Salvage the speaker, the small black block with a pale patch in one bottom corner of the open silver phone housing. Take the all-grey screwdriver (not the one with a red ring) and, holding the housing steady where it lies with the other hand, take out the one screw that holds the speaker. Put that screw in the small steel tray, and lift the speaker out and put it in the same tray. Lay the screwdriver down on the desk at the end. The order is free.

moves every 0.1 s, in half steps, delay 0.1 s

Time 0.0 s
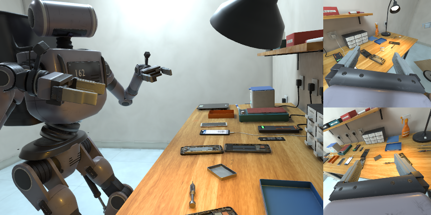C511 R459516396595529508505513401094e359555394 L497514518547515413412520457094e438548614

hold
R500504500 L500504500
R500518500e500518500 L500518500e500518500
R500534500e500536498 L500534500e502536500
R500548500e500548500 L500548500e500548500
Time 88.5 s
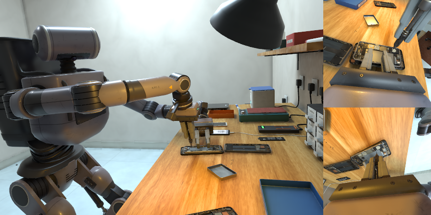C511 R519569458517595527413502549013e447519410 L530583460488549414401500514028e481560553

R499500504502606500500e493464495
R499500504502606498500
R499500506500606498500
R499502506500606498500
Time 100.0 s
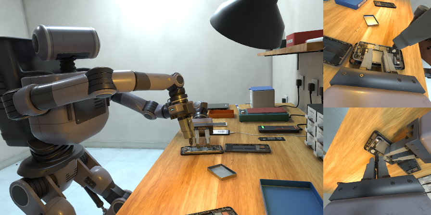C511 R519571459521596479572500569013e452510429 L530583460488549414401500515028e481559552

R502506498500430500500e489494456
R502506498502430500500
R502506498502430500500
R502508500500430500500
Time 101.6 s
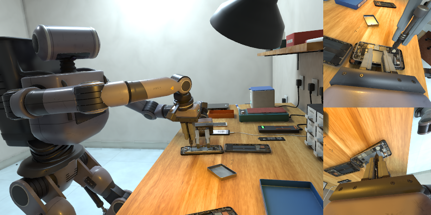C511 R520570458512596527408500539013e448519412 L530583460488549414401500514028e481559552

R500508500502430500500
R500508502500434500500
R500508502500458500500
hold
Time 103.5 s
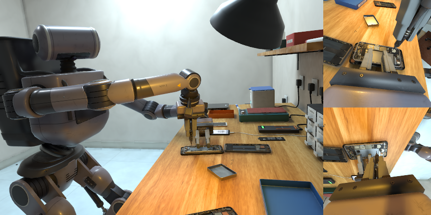C511 R520568459503596529400500508013e451519423 L530583460488549414401500515028e481559552

R500502500500604500500e476482446
R500504502500608500500
R500504502500610500500
R500502500502608500500e498470502
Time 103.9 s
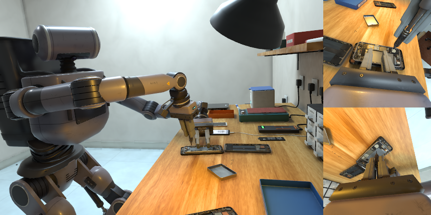C511 R520568459522596520433500574013e447516410 L530583460487549414401500515028e481559552

R500502500502610500500
R500502500500614500500
R502504502500616500500e516478551
R504504501500608500500
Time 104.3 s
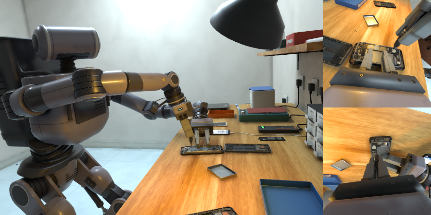C511 R519569459529596499506500600013e447510413 L530583460488549414401500515028e481559552

R502508500500568500500
R500510500
R500508498
hold
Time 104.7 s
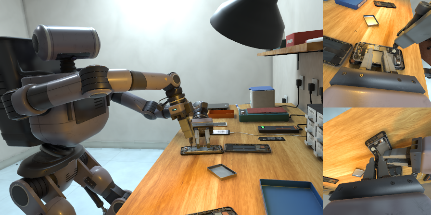C511 R520570459526596487544500590013e450509421 L530583460488549414401500515028e481559552

R500502500500500500500
hold
hold
hold
hold
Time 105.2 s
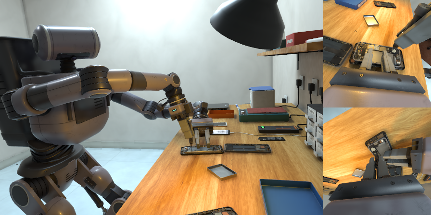C511 R520570459526596487545500590013e450509421 L530583460488549414401500515028e481559552

hold
hold
R500504500
R500506500
R502508500
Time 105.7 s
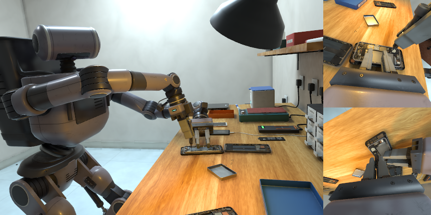C511 R520570459526596487544500590013e450509421 L530583460488549414401500515028e481559552

R502506500
R500506500500496500500
R500506500500472500500
R502506500500444502500e490500472
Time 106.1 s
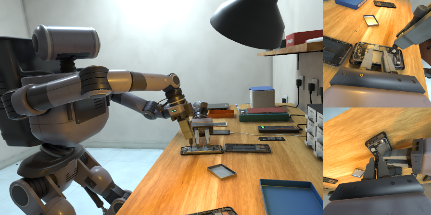C511 R520571459527595488542500591013e450509421 L530583460488549414401500515028e481559552

R502506500502430502500
R500506500502426500500
R500506502500426500500
R500506502500426500500
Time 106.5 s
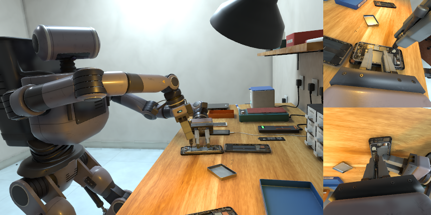C511 R520571459530595502495499600013e447510414 L530583460488549414401500514028e481559552

R502506502500426502500
R502506498500426502500
R500504498500426500500e499514494
R500504498502426500500
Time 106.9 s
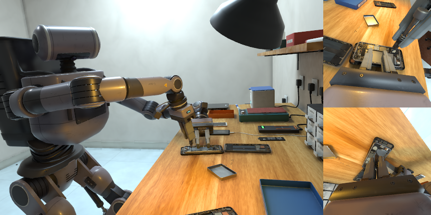C511 R520571459525596516445500583013e446515410 L530583460488549414401500515028e481559552

R502504500500428502500
R502504500500428502500
R500504500500426500500
R500504500500426500500
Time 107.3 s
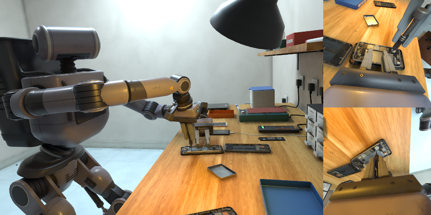C511 R520571459513595527411499545013e448519412 L530583460488549414401500514028e481560552

R500504500500426500500
R500504500500432500500
R500502500500456500500
hold
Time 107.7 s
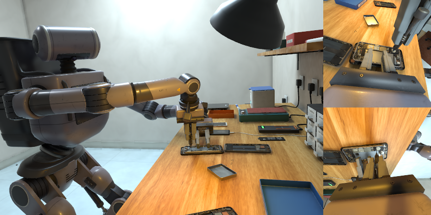C511 R520571459499595531400500497013e451521421 L530583460488549414401500514028e481560552

R500498500
R502492498
R502484498
R502478500
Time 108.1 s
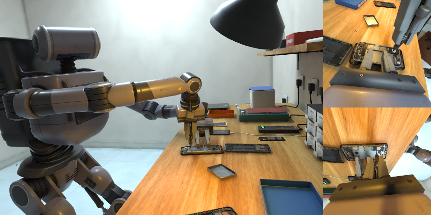C511 R520570459498595530400500494013e451521423 L530583460488549414401500514028e481560552

R500484502
hold
hold
hold
hold
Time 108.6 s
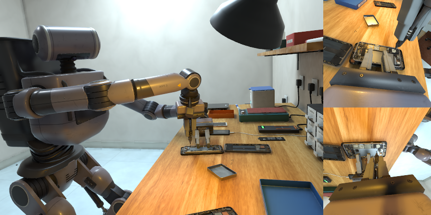C511 R520567459498595530400500494013e451520423 L530583460488549414401500514028e481560552

R500474486487492494500e495470493
R499452471476486488500
R495452459470484485500
R490476452470484485500
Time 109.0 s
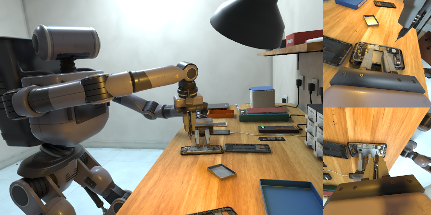C511 R519561455502598519401505487013e451514422 L530583461488549414401500515028e481559552

R488494447468484485500
R487506445468484485500
R487514441470484485500
R487514441470484485500e473484453
